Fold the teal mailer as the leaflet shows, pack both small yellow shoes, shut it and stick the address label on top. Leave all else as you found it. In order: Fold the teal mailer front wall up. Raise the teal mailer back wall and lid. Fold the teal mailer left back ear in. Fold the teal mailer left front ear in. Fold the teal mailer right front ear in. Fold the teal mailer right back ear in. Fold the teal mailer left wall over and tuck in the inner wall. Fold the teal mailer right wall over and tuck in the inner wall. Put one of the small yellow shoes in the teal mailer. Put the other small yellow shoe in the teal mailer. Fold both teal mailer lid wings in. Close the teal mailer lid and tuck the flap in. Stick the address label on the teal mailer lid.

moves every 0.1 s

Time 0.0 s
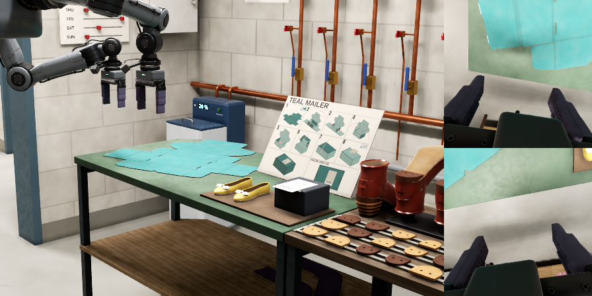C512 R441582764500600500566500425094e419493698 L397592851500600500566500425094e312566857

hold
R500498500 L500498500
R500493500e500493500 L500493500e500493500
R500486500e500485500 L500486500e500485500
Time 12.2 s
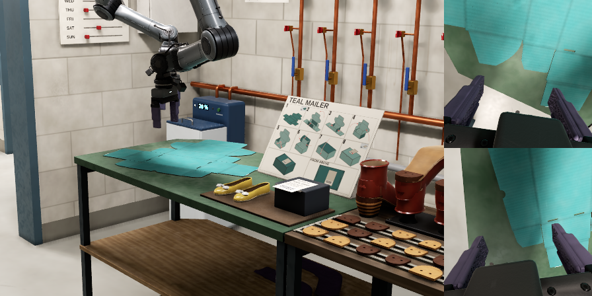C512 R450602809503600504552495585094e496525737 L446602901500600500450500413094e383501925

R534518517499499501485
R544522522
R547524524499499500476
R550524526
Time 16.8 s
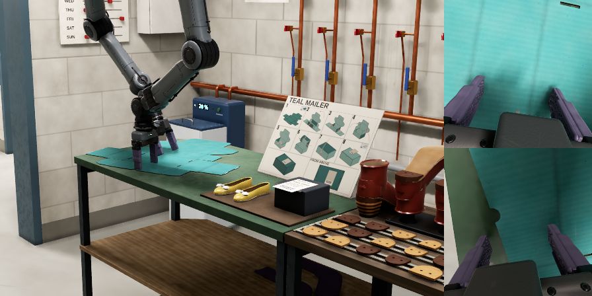C512 R431641815503600504553495584083e481535758 L446643875537591479450500413094e376521905

hold
hold
R502507502
R504513506
R505510509
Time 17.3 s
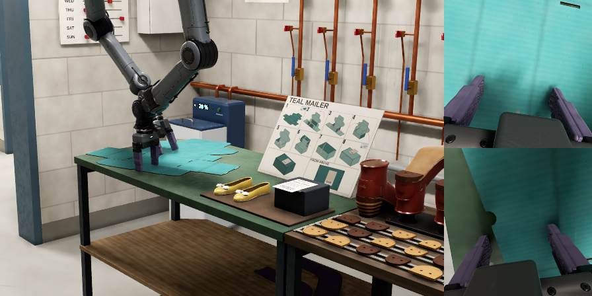C512 R432644816503600504553495584083e480535760 L446643875537591479450500413094e376521905

R505503508
hold
R503501503502501501500
R503500503507501507500
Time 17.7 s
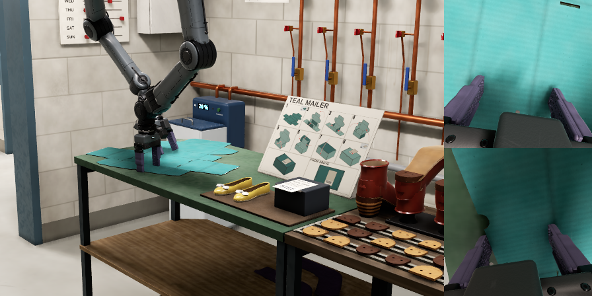C512 R432644818501600503553497585084e479536760 L446643875537591479450500413094e376521905

R503499503511500513500
R502499504509496509500
R501498505506492502500
R501493505510495495500e513497500
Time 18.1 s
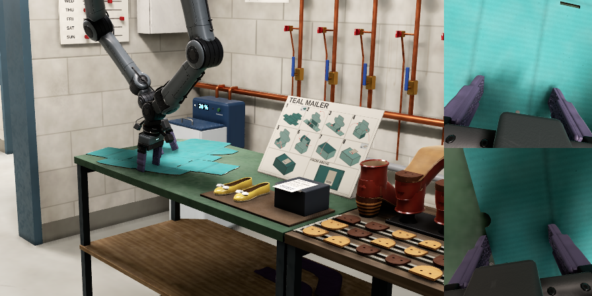C512 R432643818487598513548495588084e485534756 L446643875537591479450500413094e376521905

R503485505515501492500
R506477508509502494500
R508472513499502496500
R512472520490502496500
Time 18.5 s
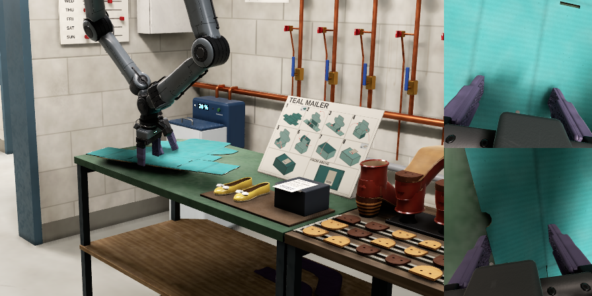C512 R433635819496598521547483587084e490532754 L447643875537591479450500413094e375521905

R515474527486503495500
R518479532490503495500 L497509496
R519484533495502496500 L497509496500500500500
R521490532
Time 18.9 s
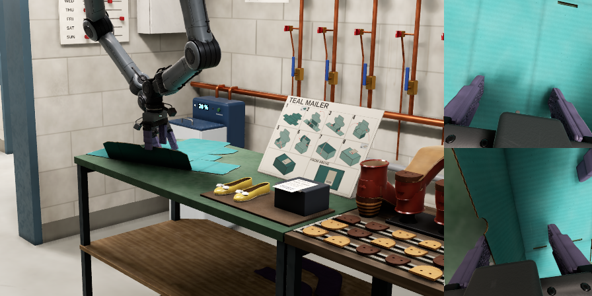C512 R439626831501600504549496587083e482535758 L446643875537590479450500413094e375521905

R521496533
R520503533
R519510531
R517516527
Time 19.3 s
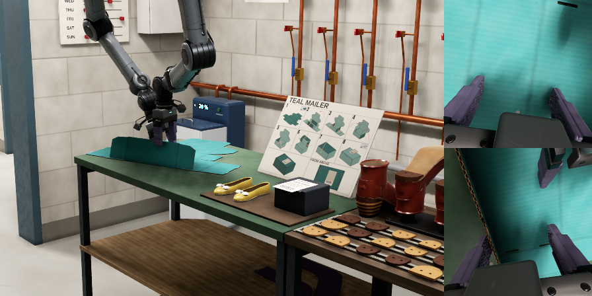C512 R448627845502600504549496587083e479536767 L446643875537590479450500413094e375521905

R513516519
R502502500
R492487481
R484484468
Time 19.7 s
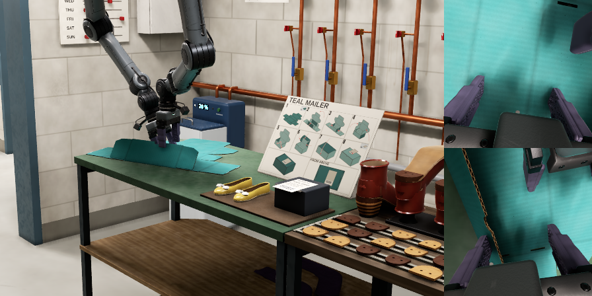C512 R449627847502600504550495587083e479536769 L446643875537590479450500413094e375521905

R480486463
R478484461
R483481464 L496507497501500502500
R507485473499500500500 L488500505504500507500
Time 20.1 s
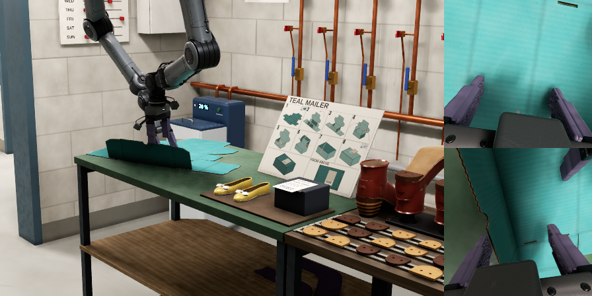C512 R441620831503600505550495587083e483535756 L446643875536591479450500413094e375521905

R533490483498500501500 L479491515508500513500
R546497490 L482483530509498516500
R551502493499500501500 L489482541508495516500e509485517
R552504494498500501500 L499489545504493512500
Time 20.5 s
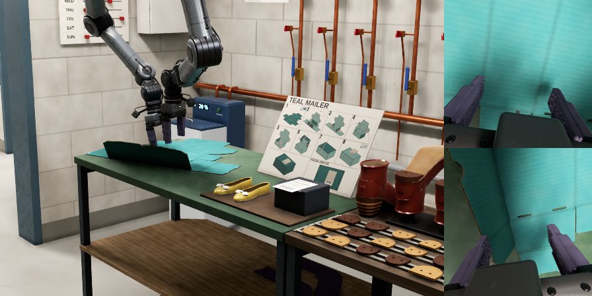C512 R459618826501600503550497587083e485532745 L439637886516598491453499412094e376516912

R551505493 L506497548502491509500
R550508492499500500500 L510501547501490507500
R550513491499500500500 L512501546501490506500
R545522491 L512500547501490506500
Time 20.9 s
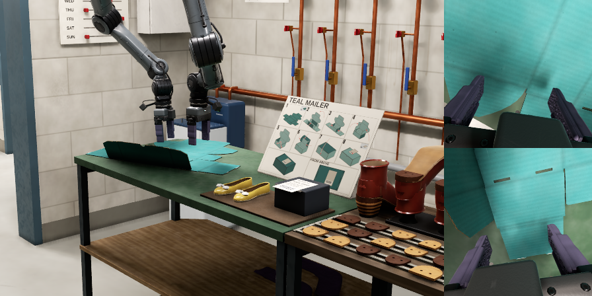C512 R481622822500600501549499587083e487531743 L442637907506600495467497406094e385514913

R538531490499500500500 L511501545500491506500
R531537489 L508509534500493505500
R523538490 L505514522501495503500
R513533492 L501511509
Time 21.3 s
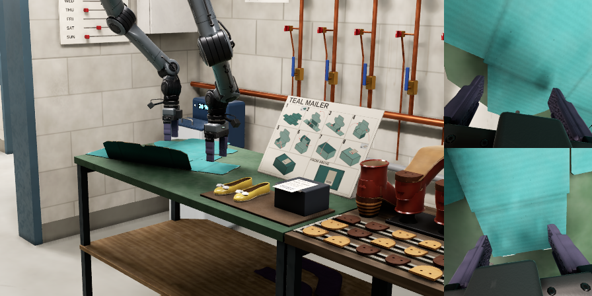C512 R496637818500600500549500587083e493530747 L446640922499600495478495403094e400515909

R504524497 L500503503501499501500
R499516499 L499500502
R498510498
R498507497
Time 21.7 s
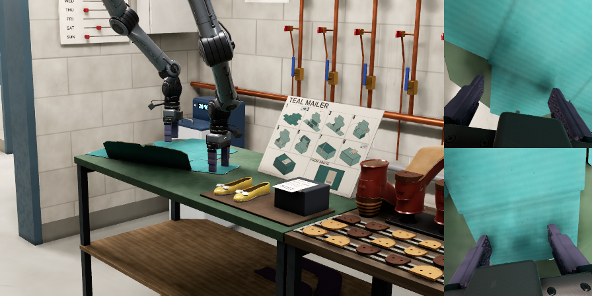C512 R497644817500600500549500587083e493530750 L447641923499600495479495402094e401515908

R498510496
hold
R498511496
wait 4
L498500501
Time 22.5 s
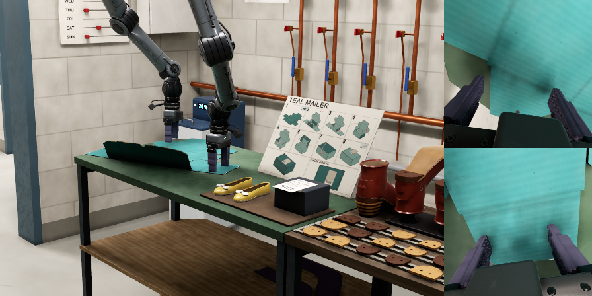C512 R497644817500600500549500587083e493530750 L447641923499600496479495402094e402515907

hold
L498499500
L498499500
hold
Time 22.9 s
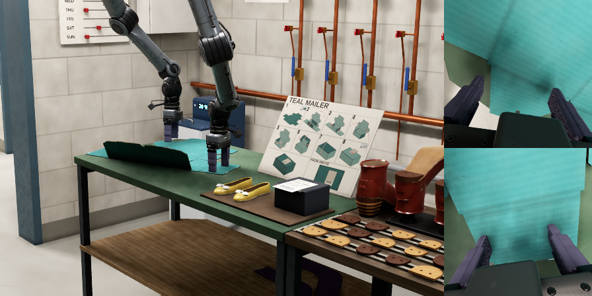C512 R497644817500600500549500587083e493530750 L446641923499600496479495402094e401515908

hold
L497507500500499500500
L495513499500498500500
L495510493
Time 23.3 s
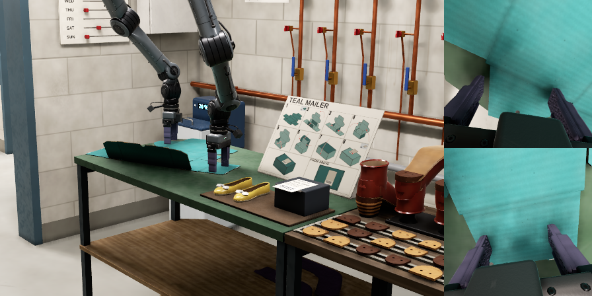C512 R497644817500600500549500587083e493530750 L445644923499600495480495402094e403516905

L495504491
L496501492
L497501494499500499500
R498511496500501500500 L499499495497501491500
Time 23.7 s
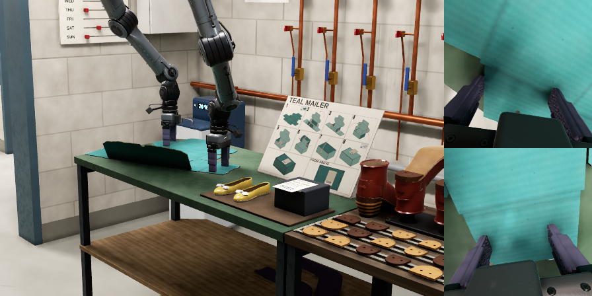C512 R497644817500600500549500587083e493530750 L445644921500600496481497402094e400517906

L499497496496500485500
L501497495497496489500
L503498495498493496500
L502498496496496500500
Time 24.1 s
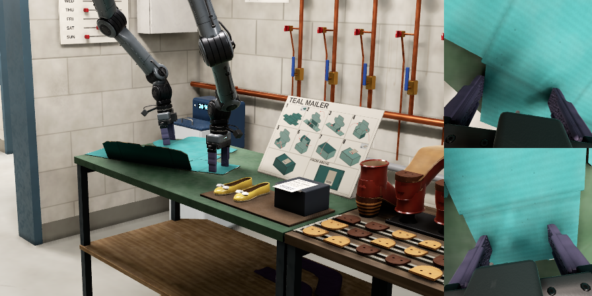C512 R497644817500600500549500587083e493530750 L445643921515599494486496401094e389517909

L501496496493500500500
L500493497491501500500
L500491497490501501500
L500489496490502501500
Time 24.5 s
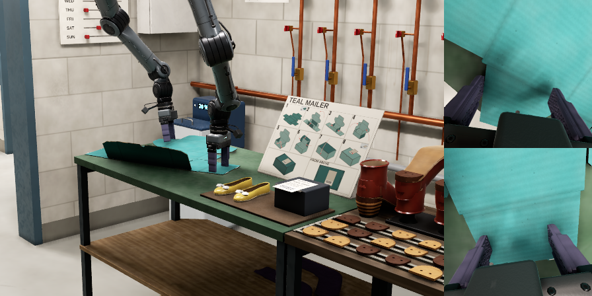C512 R497644817500600500549500587083e493530750 L445641921513598483487485402094e393516910

L500486496491502499500
L498481494492502491500
L497476492493502483500e450490518
L493469488497501483500e438486517
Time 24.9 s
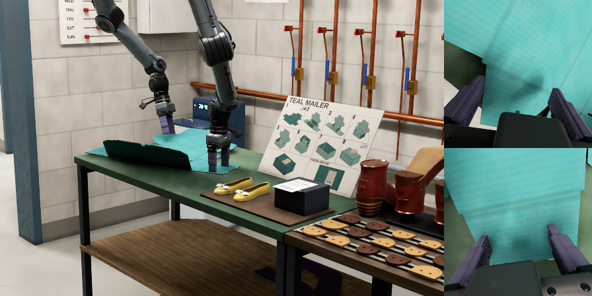C512 R497644817500600500549500587083e493530750 L444632921525593472481476405094e383512915

L492463484502500487500
L490460478507500491500
L488460473510500495500
L483459466508502498500
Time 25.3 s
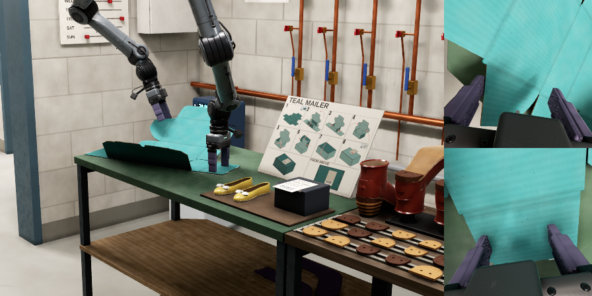C512 R497644817500600500548500588083e493530750 L440615914538591483480490403094e356504919

L479460461505505499500
L475465455502509499500
L472470451499511499500
L469476450498512500500
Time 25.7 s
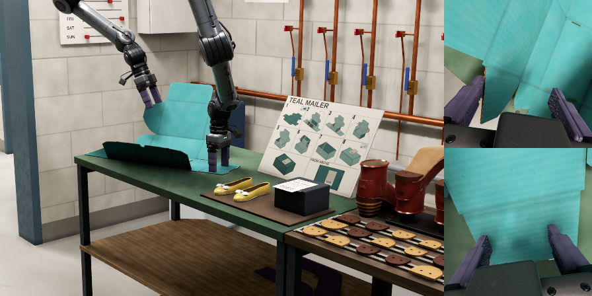C512 R497644817500600500548500588083e493530750 L430599897538591486470497405094e341493920

L467482448498513501500
L467490446499512501500e485489497
L468497446499508500500
L468504446499504500500
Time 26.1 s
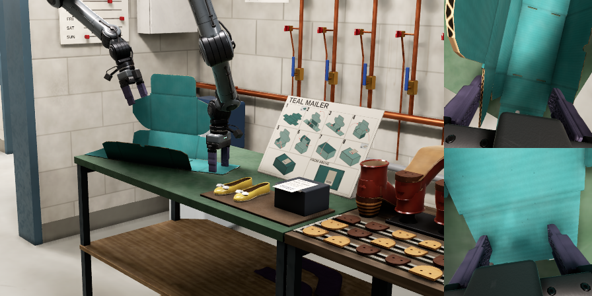C512 R497644817500600500548500588083e493530750 L417593874535591479456497410094e334488918

L469510448
L471516449499501500500
L473523452
L474530455
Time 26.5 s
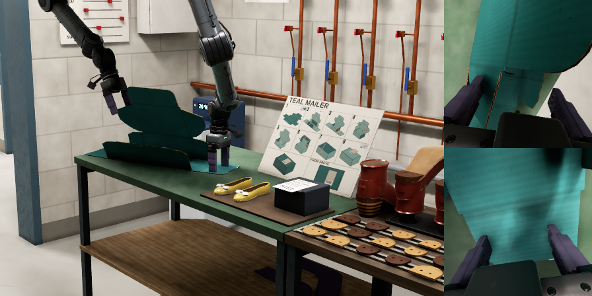C512 R497644817500600500548500588083e493530750 L404600852535591478454496411094e330495910

L476534459
L479535466e504526478
L484532474
L494512492
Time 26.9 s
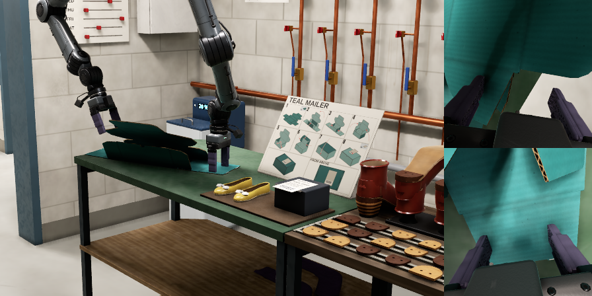C512 R497644817500600500548500588083e493530750 L396615837535591478454496411094e331506900

L504485510
L514468529
L521462540
L526464548
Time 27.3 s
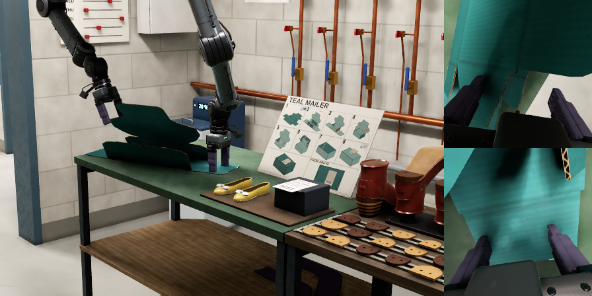C512 R497644817500600500548500588083e493530750 L401604847535591478455496411094e329498907

L528469552
L530478555
L531486556500498500500
L531495557500495501500
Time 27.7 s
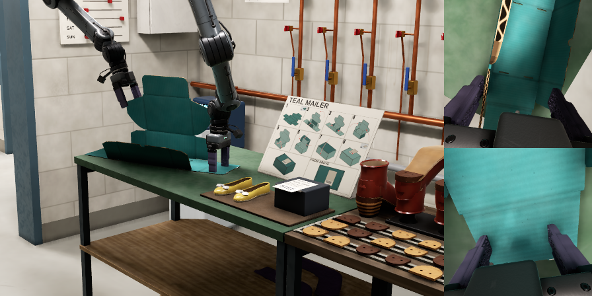C512 R497644817500600500548500588083e493530750 L415594871535591479456496410094e333489916

L531502555500493501500e518501512
L531507552500491500500e519505510
L528511549500491500483
L512512544500492500500
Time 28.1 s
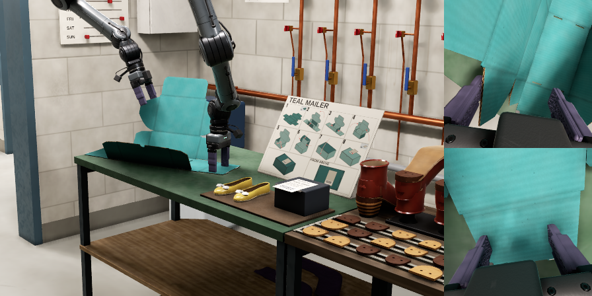C512 R497644817500600500548500588083e493530750 L429597894537591483467496406094e341491921

L493511539500494500460
L475510534501496499460
L465509526501499498460
L464517516504503496460
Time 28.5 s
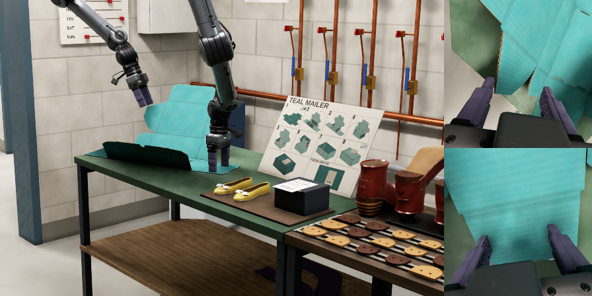C512 R497644817500600500548500588083e493530750 L420601909539591485473496404060e337487920

L472527509507507491460
L482537499510510486466
L492544493513512482469
L498545487513513482500
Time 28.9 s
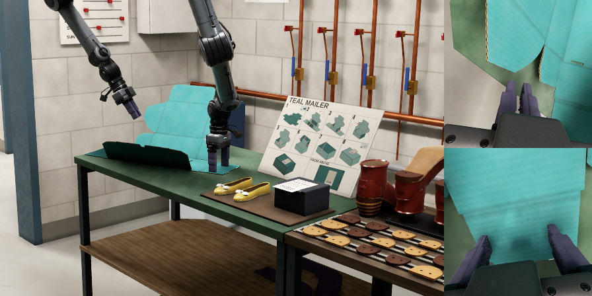C512 R497644817500600500548500588083e493530750 L412617910555583491461516410002e335494915

L500539487512512484500
L500525491509507489500
hold
hold
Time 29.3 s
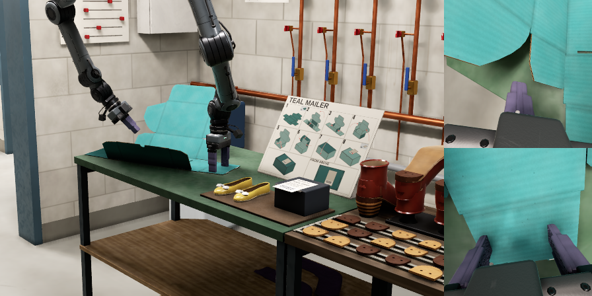C512 R497644817500600500548500588083e493530750 L412628906567574494455534418000e338505908

hold
hold
hold
L508511499
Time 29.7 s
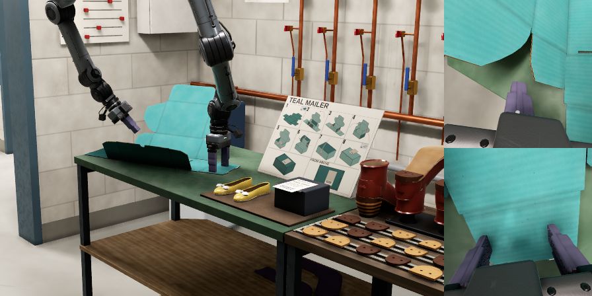C512 R497644817500600500548500588083e493530750 L413629907567574494455534418000e338505908

L517522498
L522526496500499500500
L517525495
L499516486
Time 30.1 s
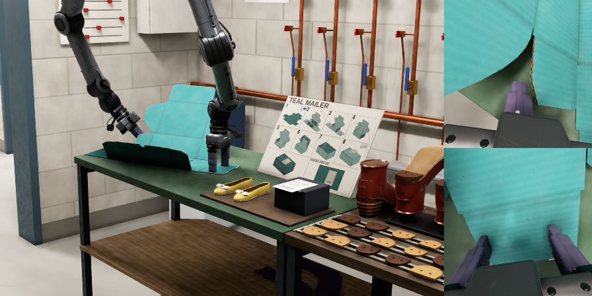C512 R497644817500600500548500588083e493530750 L422639904567574495456534417000e347515903

L481506477e493501494
L473501471
L479496469
L484491467
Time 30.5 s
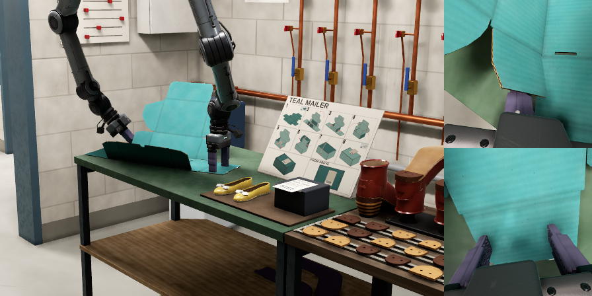C512 R497644817500600500548500588083e493530750 L412639892567574495456534417000e342515900

L491486466
L500484468
L509484470
L519486474
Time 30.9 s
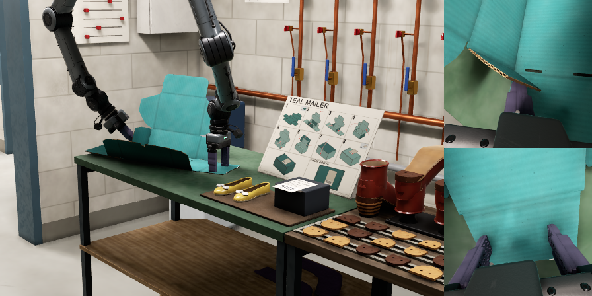C512 R497644817500600500548500588083e493530750 L414632878567574495456534417000e337512898

L527490480
L534496487
L535503493
L534510498
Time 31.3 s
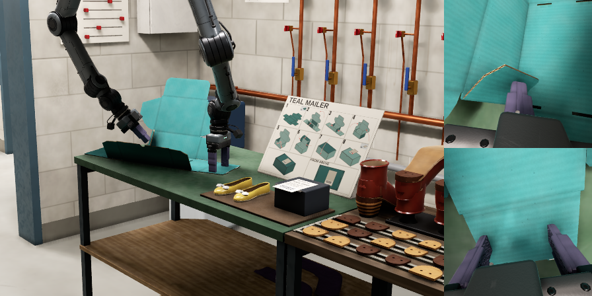C512 R497644817500600500548500588083e493530750 L429631873567574495456534417000e342517897

L529514502
L519511504
L509507503
L502504502
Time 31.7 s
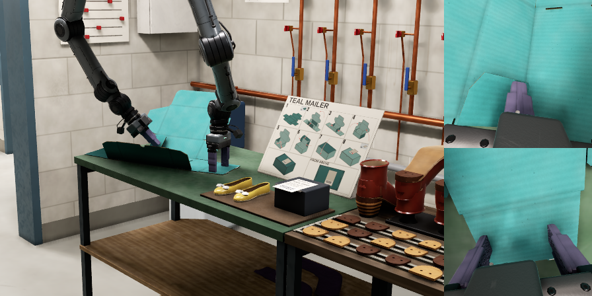C512 R497644817500600500548500588083e493530750 L436635874567574495456535417000e349522894

hold
hold
hold
hold
L497499500
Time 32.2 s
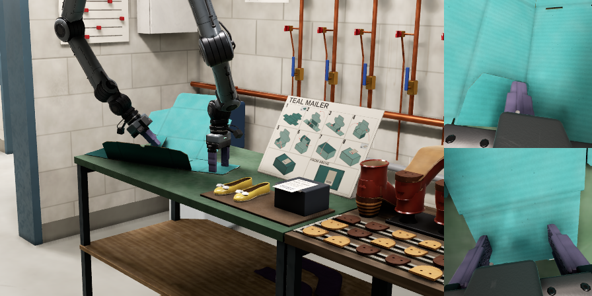C512 R497644817500600500548500588083e493530750 L436636874567574495456534417000e349522894

L486493497
L472486496e481486508
L462487500
L459492504
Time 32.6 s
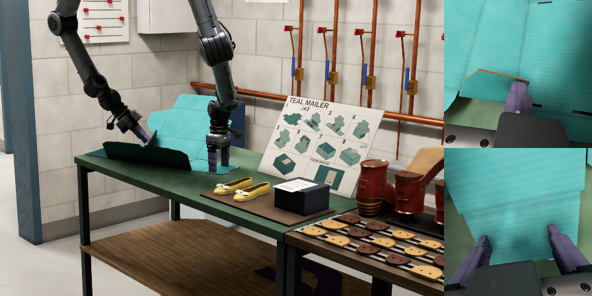C512 R497644817500600500548500588083e493530750 L424631874567574495456534417000e342516897

L454498503
L451503501
L449505496
L448506492
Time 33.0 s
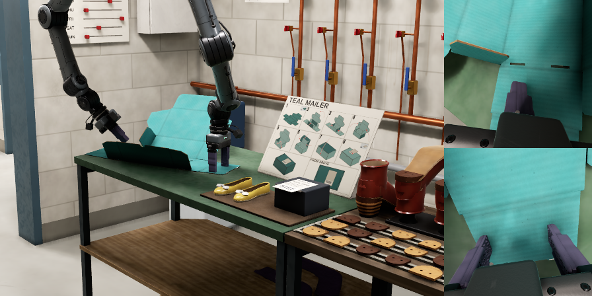C512 R497644817500600500548500588083e493530750 L402632873567574495456534417000e333511896

L449506487
L452506481
L460506470
L467507461e495509478
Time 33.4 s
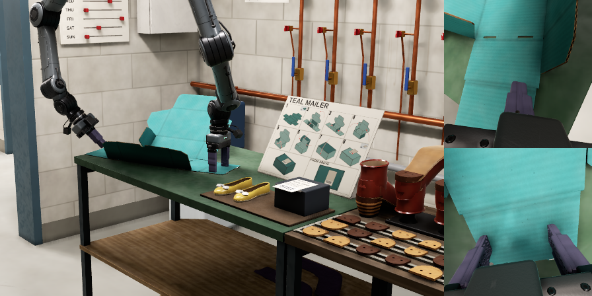C512 R497644817500600500548500588083e493530750 L383634862567574495456534417000e327510889

L475508457
L484508458
L502508467
L520508480
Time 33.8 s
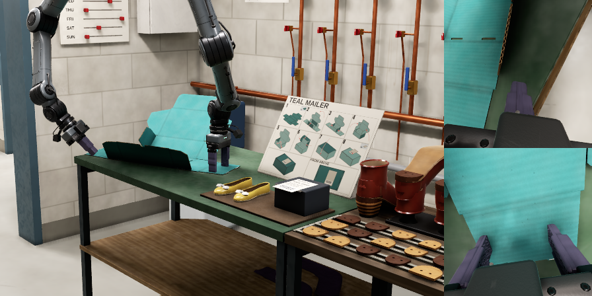C512 R497644817500600500548500588083e493530750 L380638846567574495456534417000e327516879

L528507495
L524506504
L513503505
hold
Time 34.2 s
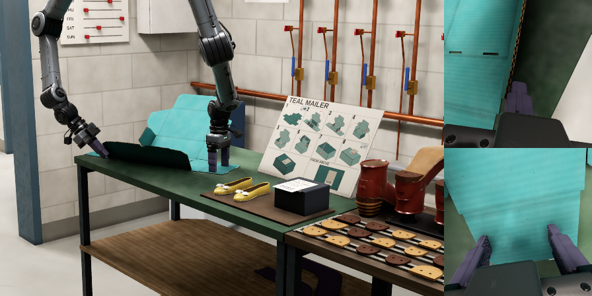C512 R497644817500600500548500588083e493530750 L389640847567574495456534417000e331519878

hold
hold
L505496514
L512492527
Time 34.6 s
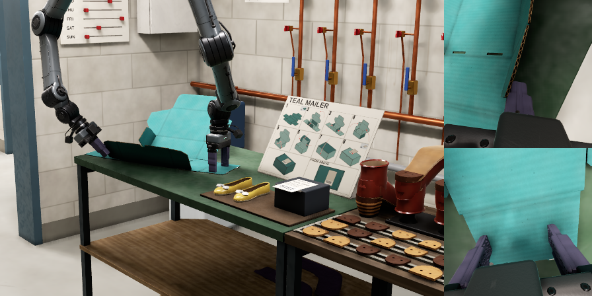C512 R497644817500600500548500588083e493530751 L391639850567574495456534417000e331518880

L520490531
L525490523
L530490514
L533490504
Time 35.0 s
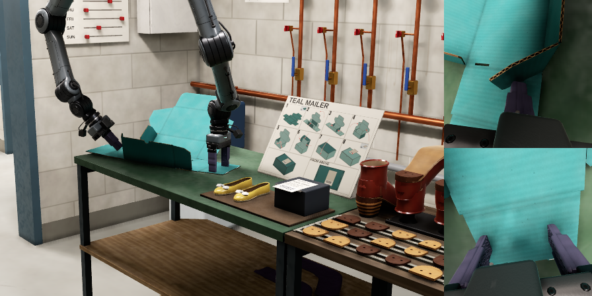C512 R497644817500600500549500587083e493530750 L403634859567574495455534417000e332516888

L532491492
L530493484e511509498
L526498475e513513491
L522503472
